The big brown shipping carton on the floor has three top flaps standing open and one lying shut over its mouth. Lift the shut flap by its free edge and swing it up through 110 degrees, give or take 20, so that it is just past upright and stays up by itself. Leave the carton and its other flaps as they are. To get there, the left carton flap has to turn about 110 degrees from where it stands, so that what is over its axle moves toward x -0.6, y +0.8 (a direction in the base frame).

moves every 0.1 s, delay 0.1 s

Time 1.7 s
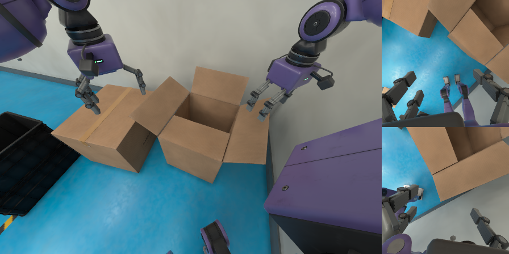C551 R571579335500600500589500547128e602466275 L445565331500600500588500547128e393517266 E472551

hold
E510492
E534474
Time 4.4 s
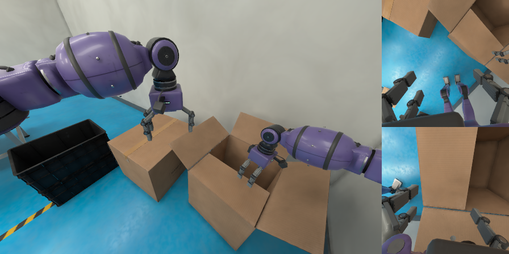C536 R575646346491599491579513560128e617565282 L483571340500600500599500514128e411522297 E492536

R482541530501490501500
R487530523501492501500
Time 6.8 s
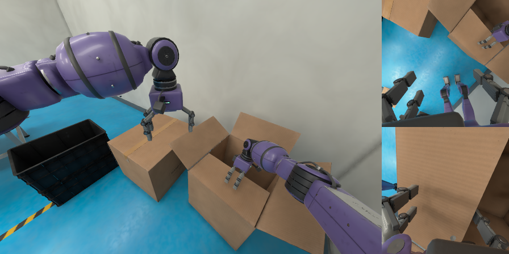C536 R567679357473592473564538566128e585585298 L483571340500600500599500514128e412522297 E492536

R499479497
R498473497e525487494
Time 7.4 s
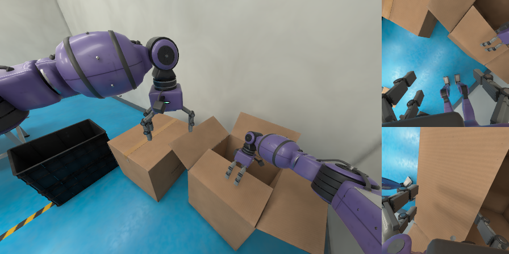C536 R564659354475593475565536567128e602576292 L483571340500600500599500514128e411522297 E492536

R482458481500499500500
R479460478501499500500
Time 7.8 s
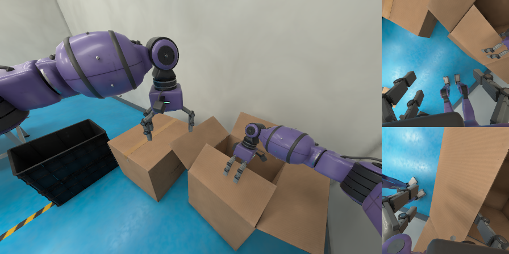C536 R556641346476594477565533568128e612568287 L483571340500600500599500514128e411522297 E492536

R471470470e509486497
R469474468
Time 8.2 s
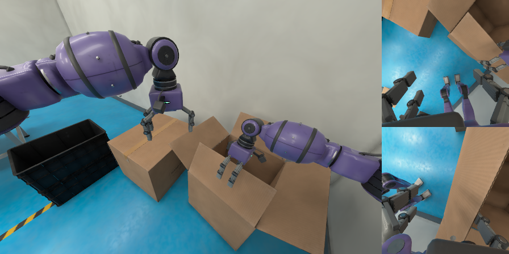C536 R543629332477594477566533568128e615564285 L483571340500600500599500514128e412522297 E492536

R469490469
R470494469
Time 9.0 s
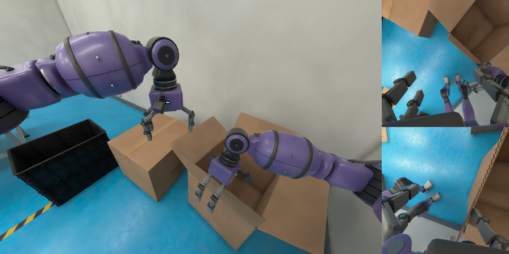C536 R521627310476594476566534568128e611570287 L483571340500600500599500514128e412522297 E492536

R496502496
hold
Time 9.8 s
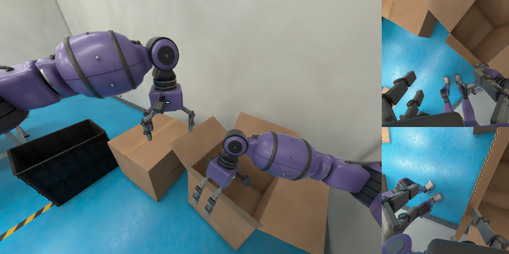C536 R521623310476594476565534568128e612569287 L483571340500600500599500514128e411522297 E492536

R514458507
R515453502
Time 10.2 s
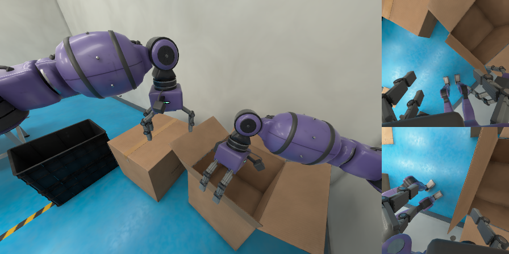C536 R528604311476594476565534568128e617557287 L483571340500600500599500514128e411522297 E492536

R514472494
R508485496
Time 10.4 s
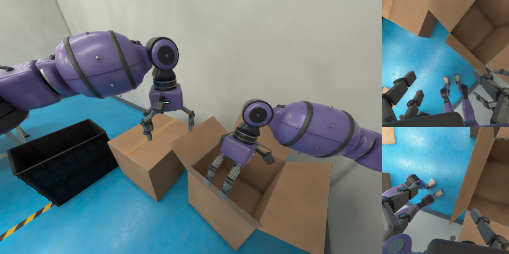C536 R531597310476594476565534568128e619551285 L483571340500600500599500514128e411522297 E492536

hold
hold
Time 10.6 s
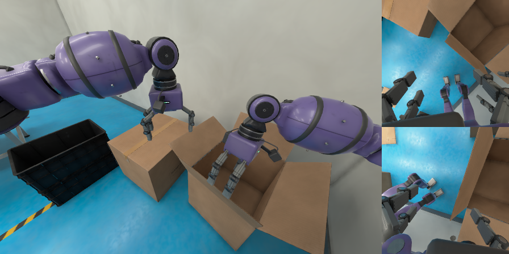C536 R531596309476594476565534568128e620550284 L483570340500600500599500514128e411522297 E492536

hold
hold
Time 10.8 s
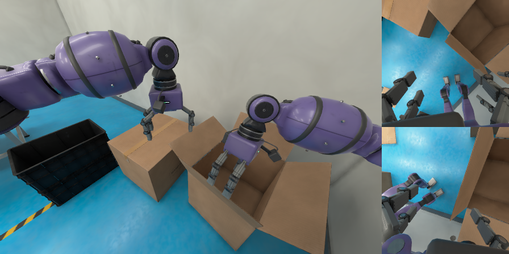C536 R531596309476594476565534567128e620550284 L483570340500600500599500514128e411522297 E492536

hold
hold
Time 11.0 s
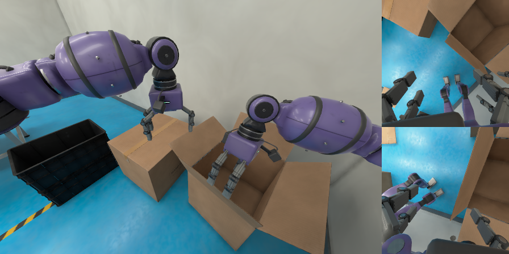C536 R531596309476594476565534567128e620551285 L483570340500600500599500514128e411522297 E492536

hold
hold
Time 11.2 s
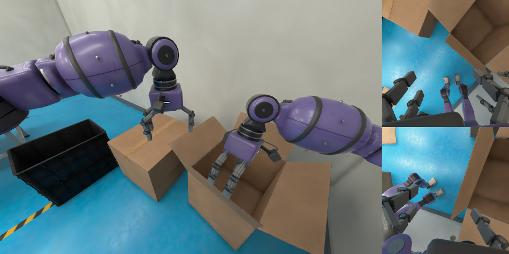C536 R531596309476594476565534567128e620551285 L483570340500600500599500514128e412522297 E492536

hold
hold
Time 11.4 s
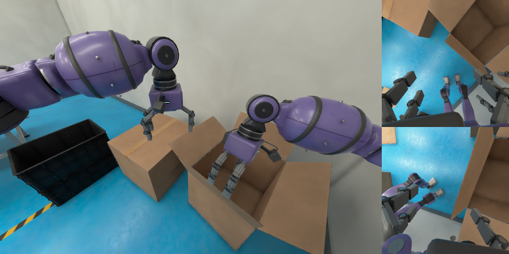C536 R531596309476594476565534567128e620551285 L483570340500600500599500514128e412522297 E492536

done
